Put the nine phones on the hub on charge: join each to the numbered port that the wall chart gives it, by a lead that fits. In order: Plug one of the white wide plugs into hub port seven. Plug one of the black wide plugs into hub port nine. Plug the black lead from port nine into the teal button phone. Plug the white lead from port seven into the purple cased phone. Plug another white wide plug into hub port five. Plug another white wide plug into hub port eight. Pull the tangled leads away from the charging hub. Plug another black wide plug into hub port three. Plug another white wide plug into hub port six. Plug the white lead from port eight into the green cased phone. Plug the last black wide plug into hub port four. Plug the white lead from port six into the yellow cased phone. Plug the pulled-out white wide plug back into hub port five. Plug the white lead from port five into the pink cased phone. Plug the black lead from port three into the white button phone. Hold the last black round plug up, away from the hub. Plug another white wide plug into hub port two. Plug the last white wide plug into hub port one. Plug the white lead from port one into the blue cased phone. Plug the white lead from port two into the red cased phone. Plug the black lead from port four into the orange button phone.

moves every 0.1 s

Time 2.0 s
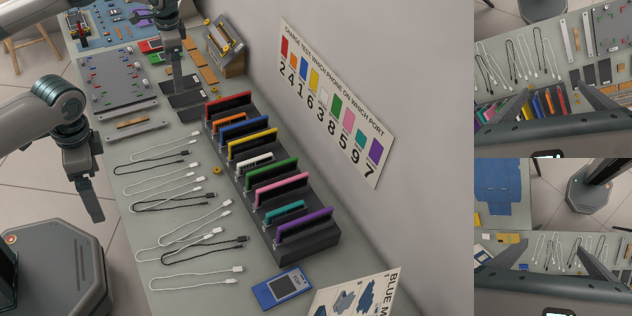C549 R424692394500600500472500596128e364623333 L454707513500600500472500596128e384658559

R498499501 L498499501
R498496501 L498496501
R498490501e503491502 L498490501e501492497
R499480501e502482502 L498480501e501483497
R499471501e502474502 L498471501e501475496
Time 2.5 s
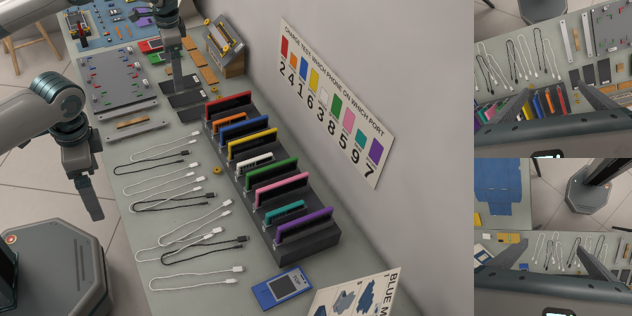C549 R424689394500600500472500596128e364620333 L454704513500600500472500596128e384656559

R498467500e502472502 L498468501e501473496
R498468500e502472502 L498469501e501473496
R498472500e503473502 L499472500e502475497
R499476501e504473501 L499476500e502476498
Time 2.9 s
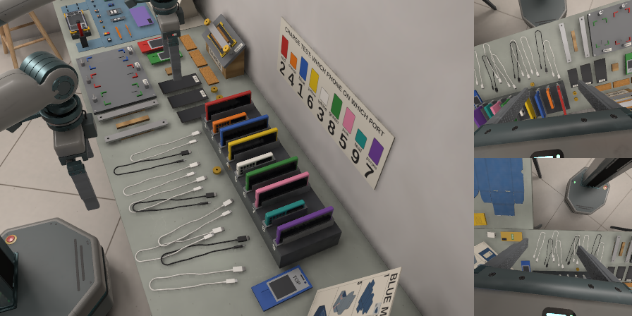C549 R423679394500600500472500596128e363611333 L454694513500600500472500596128e384646558

R499482501e504478501 L499482500e502481499
hold
hold
hold
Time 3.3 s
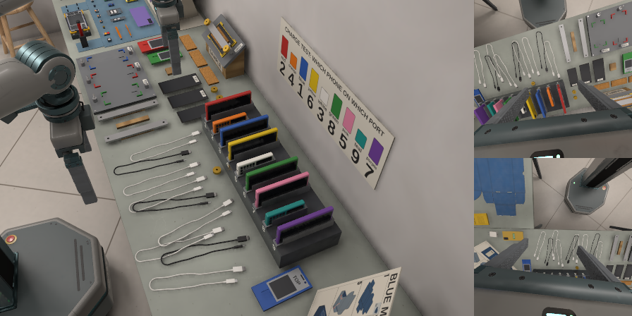C549 R424675394500600500472500596128e364606333 L454690513500600500472500596128e384641559

hold
L498498501 B500498500
B501491502
B502481505
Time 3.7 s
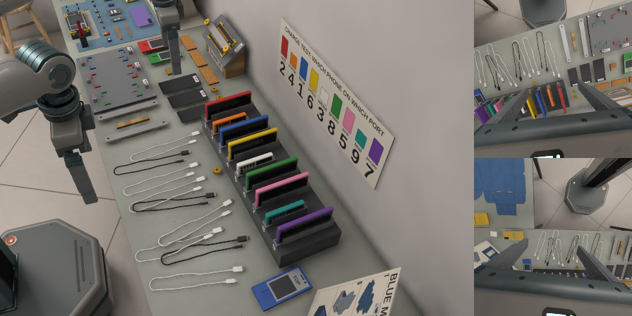C549 R424674394500600500471500596128e365606332 L454690512500600500471500596128e385641557

B504470507
B505460508
B506452510
B507446512
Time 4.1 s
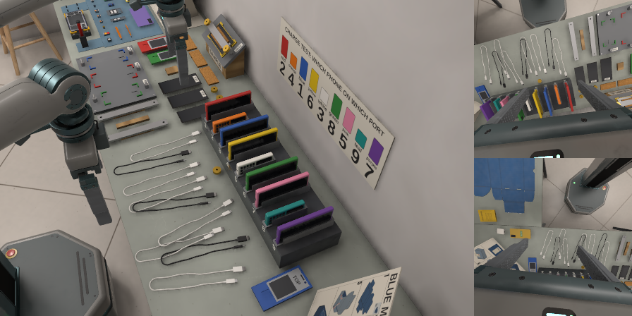C549 R434675380500600500469500595128e374606319 L461690499500600500469500595128e389641545

B507442513
B507440514
B508439514
B508440513
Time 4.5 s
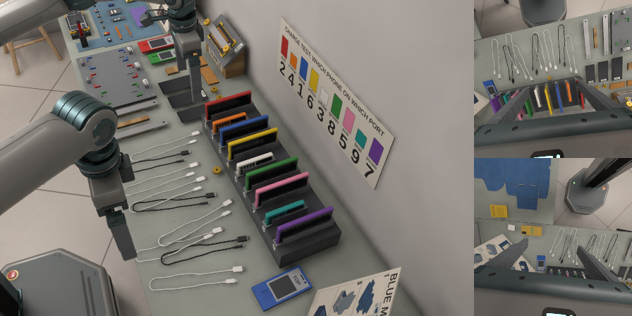C549 R448675362500600500465500594128e391606299 L470690482500600500465500594128e396641525

B507443512
B506449511
B505456510
B504464508
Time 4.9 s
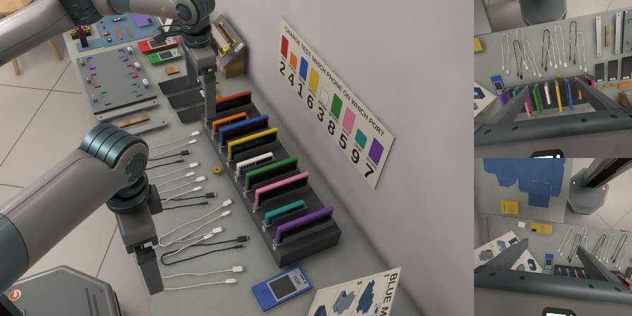C549 R460675347499600500462499592128e405605282 L478690468500600500462500592128e403641508

B503474506
B502485504
hold
hold
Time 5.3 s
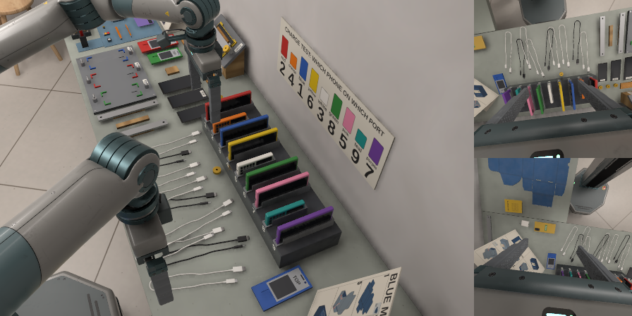C549 R463675344500600500461500592128e411605277 L480690465500600500461500592128e405641503

hold
hold
hold
hold
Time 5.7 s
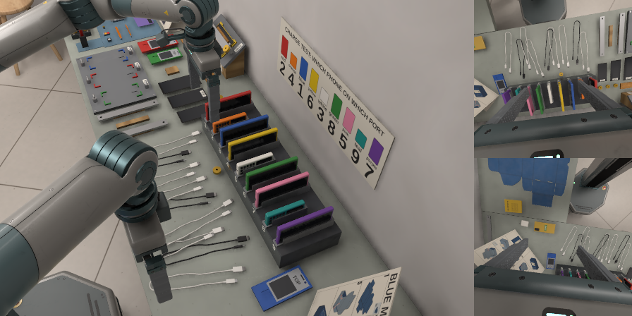C549 R463675344500600500461500592128e410606276 L479690465500600500461500592128e405641503

hold
hold
hold
hold
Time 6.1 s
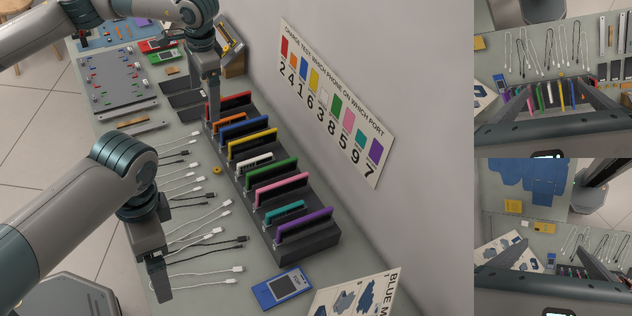C549 R463675344500600500461500592128e410606276 L479690465500600500461500592128e405641503

hold
hold
hold
R499499499 L498499501
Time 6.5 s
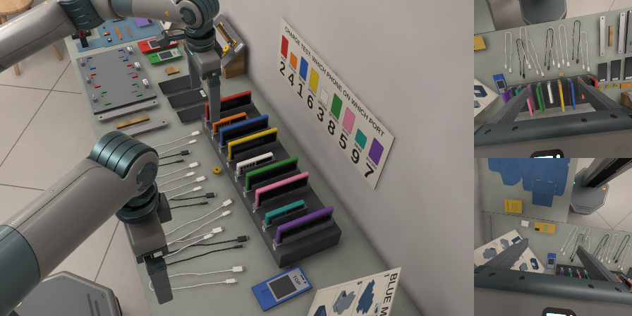C549 R463675344500600500461500592128e410606276 L480690465500600500461500592128e405641503

R500499497500502499500
R501500492501503499500
R503501487502505499500
R505502481503507498500
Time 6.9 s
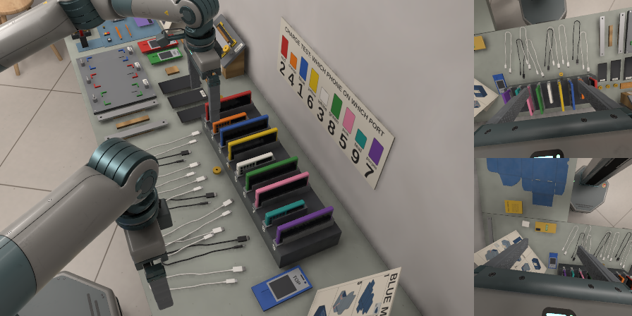C549 R464675341501600502464499593128e410607274 L479690465500600500461500592128e405641503

R507504476503509498500e493515483
R508506473503510498500e492517481
R509508470504511498500e491521479
R509511467504512498500
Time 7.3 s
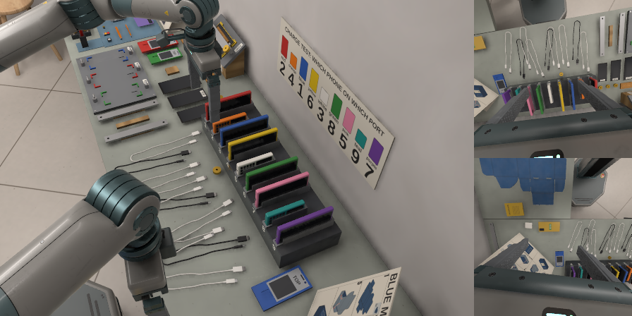C549 R467678332503600506475495597128e406614267 L479690465500600500461500592128e405641503

R510516465505514498500
R510520464505514499500
R510525466506515499500e493541474
R510530468506514500500
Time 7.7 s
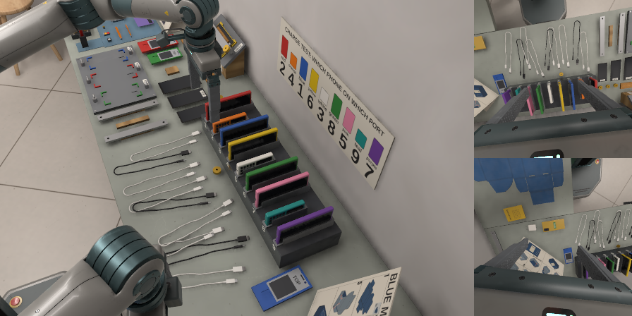C549 R471685320506599512492488599128e403626257 L480690465500600500461500592128e405641503

R511535472507514500500
R511540477507514501500
R512544483507513502500e505556485
R512548491506512502500e510559490
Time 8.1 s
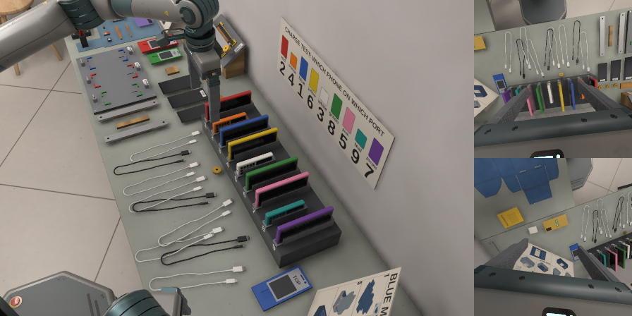C549 R475698312507598520507479598128e402645250 L479690465500600500461500592128e405641503

R513550500506511503500e515561495
R514551509506509503500e520562500
R515551518505507503500e525564507
R516551528504505503500e531566513
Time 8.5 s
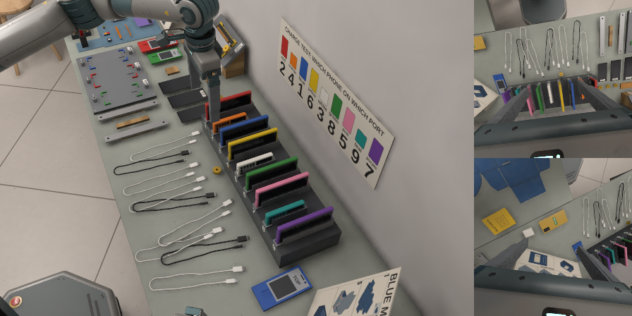C549 R481716315506596526518473595128e407663249 L479690465500600500461500592128e405641503

R517550537503504503500e534564519
R518547545502502502500e539560527
R519544552501499502500e542553533
R518541557499497501500e545546539
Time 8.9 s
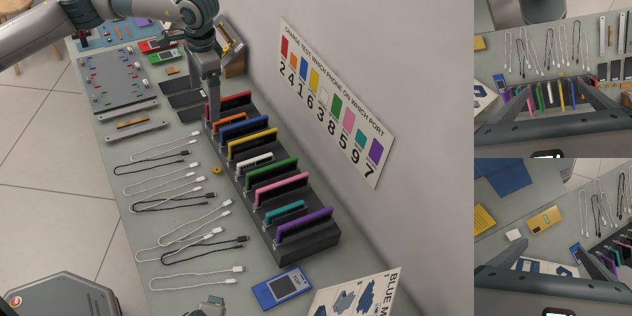C549 R487732329503596529521471594128e419683256 L480690465500600500461500592128e405641503

R517538560497495500500e546539544
R516534562495494498500e545533547
R515528562494493497500e544527550
R514522562493493496500e543519552
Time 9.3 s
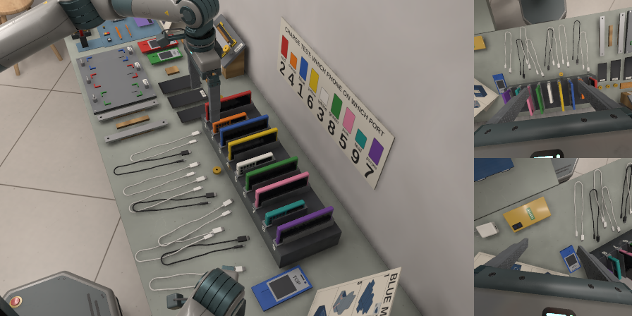C549 R493744349501597523514477596128e433695271 L480690465500600500461500592128e405641503

R513516561492492495500e541512552
R512510559492492494500e539506553
R511506556492492493500e535502551
R510502553492493492500e531499549
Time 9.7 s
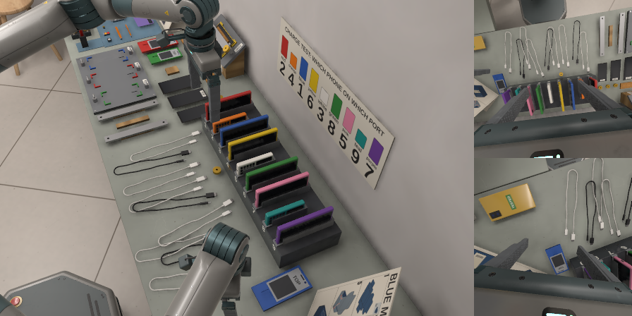C549 R498748369506599514504485599128e446698287 L480690465500600500461500592128e405641503

R509499548492493492500e528494546
R508496544493493492500e524493542
R508494538494494492500e521492539
R507493534494495492500e517493535
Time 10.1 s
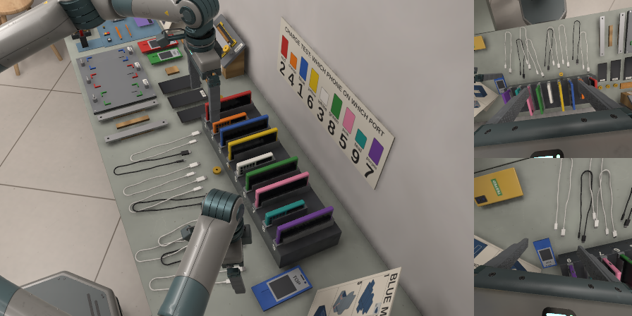C549 R501747383513599507495494600128e455695301 L479690465500600500461500592128e405641503

R505493528495496493500e514492530
R504494523496496494500e511493525
R502494518497497496500e509494521
R501495513498498497500e506497515
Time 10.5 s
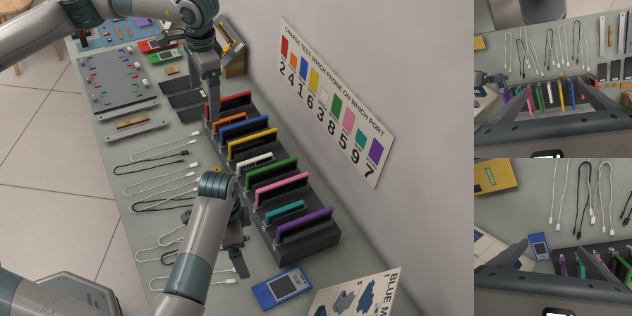C549 R503745390519598503491499600128e459693310 L479690465500600500461500592128e405641503

R500496508499499498500e504498510
hold
hold
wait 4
R497498501
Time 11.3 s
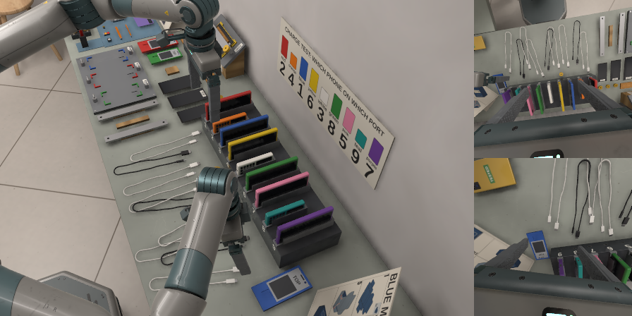C549 R503745392520598502490500600128e460692312 L479690465500600500461500592128e405641503

hold
hold
hold
R500508502499500503460 L492504506501501498460
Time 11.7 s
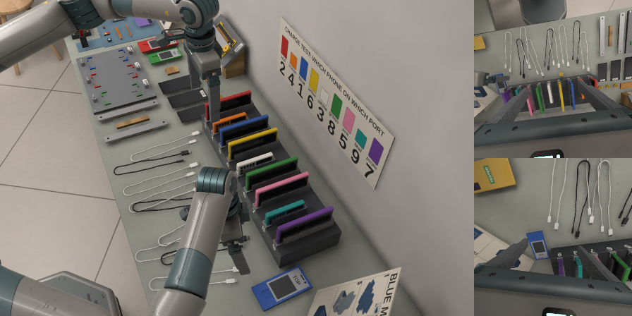C549 R503745392520598502490500600127e460692312 L479690465500600500461500592127e405641503

R501518504499500505460 L485509513501502496460
R501531505499500508460 L477516521502503494460
R501537506499500508460 L471521528503504492460
R501538504499500506460 L465527533504505490460
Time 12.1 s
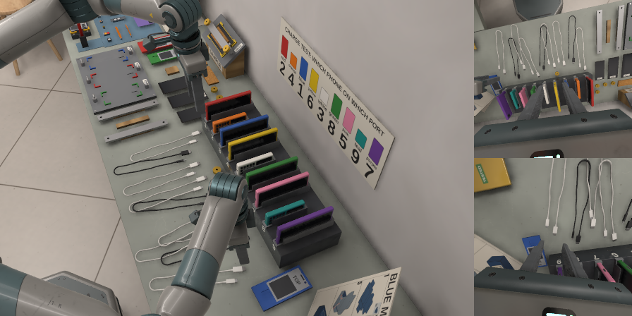C549 R504755393512599501490500600035e460696315 L473696472507600503464500593039e399643514

R501535503500500504477 L460530536504506488475
R500529501500500502500 L457532539504506488500
R499522501 L456533540504506487500
R499513501 L456534540503506488500
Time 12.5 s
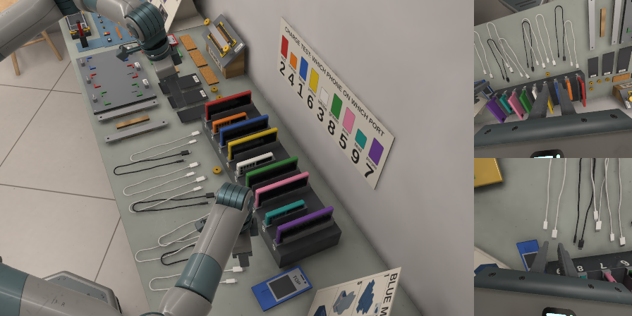C549 R504765394509600501490500600024e459700317 L459707485523597507471500596024e383650534

R499506500500500500500 L456534540503507487500
R499501500 L456533540503507488500
L456533540503506487500
L459531538503506488500e431526536
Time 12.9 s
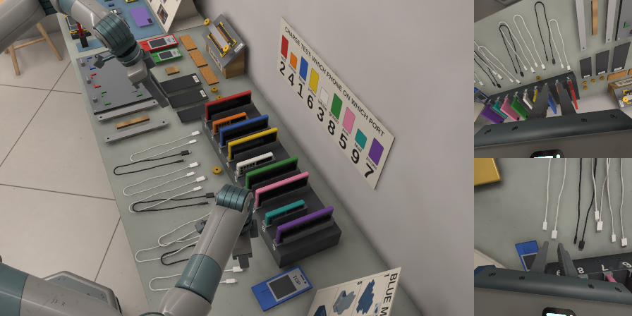C549 R504766394509600501490500600024e459701317 L446718499538592508478500598024e362659550

L462529535502505489500
L466525530502505490500
L470522525502504492500
L475518521502504493500
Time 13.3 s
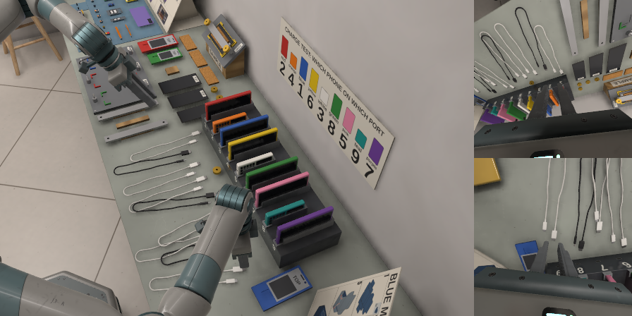C549 R504766394509600501490500600024e459701317 L435727509549587508483500599024e341667559

L481514517501503494500
L488509511
hold
hold
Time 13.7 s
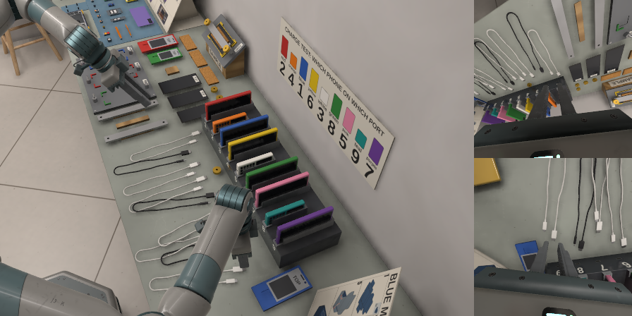C549 R504766394509600501490500600024e459701317 L431730513552585507485500599024e330671562

hold
L499499499
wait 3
R500499499 L498498499
R500499498
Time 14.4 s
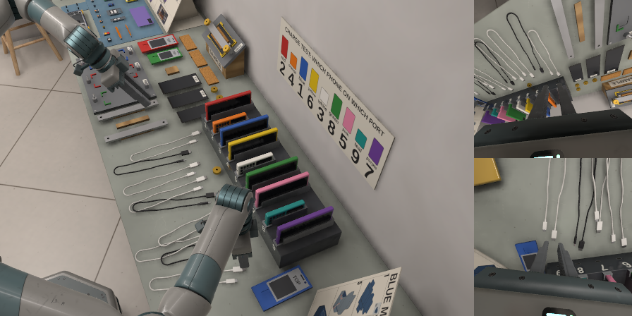C549 R504766394509600501490500600024e459701317 L431730512552585507485500599024e330671562

hold
hold
hold
R497503499501500492500
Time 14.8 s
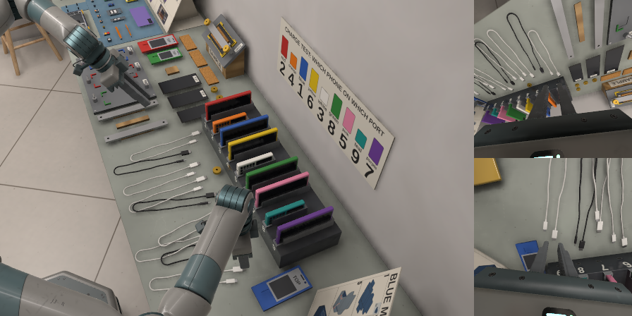C549 R504766394509600501490500600024e459701317 L431730512552585507485500599024e330671562

R495506499502500485500
R492509500502499479500
R491511499503499477500
R491514500503499476500
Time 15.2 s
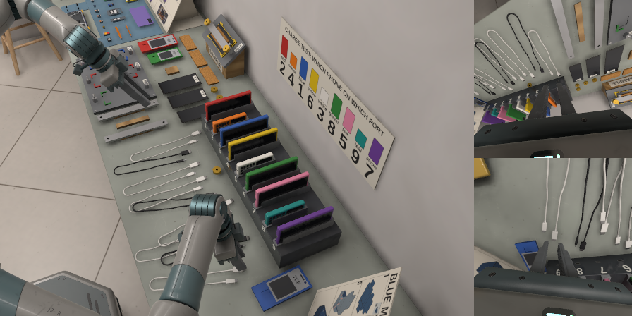C549 R502769393531595503490500599024e456704311 L431729512552585507485500599024e330671562

R492516500503499477500
R493518501503499480500
R494519501502499484500
R495518500502499489500
